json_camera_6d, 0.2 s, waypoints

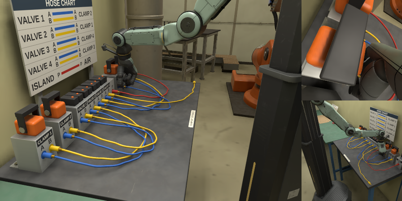R -150 -62 1226, -24 97 3, 46 8 88, 0, tips 16 49 126, 24 74 129, 8 55 75, -14 52 67. Base. Camera 462, 0 -92 -39
{"arm": {"position": [-0.150, -0.062, 1.226], "rotation": [-0.856, -0.228, 0.465, 0.458, 0.084, 0.885], "gripper": 0.000, "thumb": [0.016, 0.049, 0.126], "index": [0.024, 0.074, 0.129], "middle": [0.008, 0.055, 0.075], "ring": [-0.014, 0.052, 0.067]}, "base": [0.000, 0.000, 0.000]}

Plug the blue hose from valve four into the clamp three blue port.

{"arm": {"position": [-0.166, -0.065, 1.228], "rotation": [-0.851, -0.230, 0.471, 0.465, 0.086, 0.881], "gripper": 0.000, "thumb": [0.024, 0.067, 0.116], "index": [0.028, 0.054, 0.118], "middle": [0.008, 0.054, 0.075], "ring": [-0.014, 0.052, 0.067]}, "base": [0.000, 0.000, 0.001]}
